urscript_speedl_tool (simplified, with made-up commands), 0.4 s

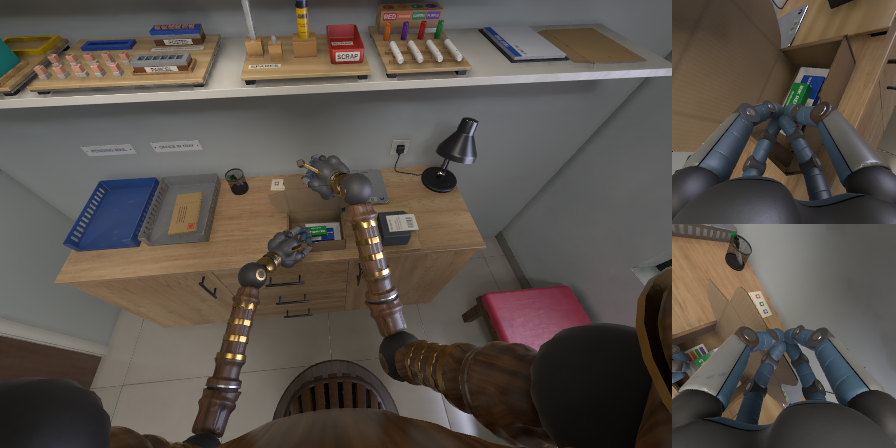R -72 626 656, -44 50 75, 86 0 51, 8, tips 0 -13 179, 13 0 179, 0 14 180, -9 0 177. L -120 835 534, 44 43 79, 87 0 -49, 11, tips 0 15 180, 14 0 180, 0 -16 181, -2 0 173. Base. Head -5 55. Camera 1756, 0 82 57, 100 0 0

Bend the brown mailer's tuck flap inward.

right: speedl(in_tool([-0.147, -0.026, 0.001, 0.00, 0.00, 0.00]), a=5)
right: rq_move(255)
right: set_thumb([0.000, 0.000, 0.000])
right: set_index([0.000, 0.000, 0.000])
right: set_middle([0.000, 0.000, 0.000])
right: set_ring([-0.007, -0.002, 0.005])
left: speedl(in_tool([0.001, 0.002, -0.004, 0.00, 0.00, 0.00]), a=5)
left: rq_move(255)
left: set_thumb([0.000, 0.000, 0.000])
left: set_index([0.000, 0.000, 0.000])
left: set_middle([0.000, 0.000, 0.000])
left: set_ring([-0.022, 0.002, 0.006])
set_base([-0.001, 0.000, 0.001])
set_head([0.00, 0.00])
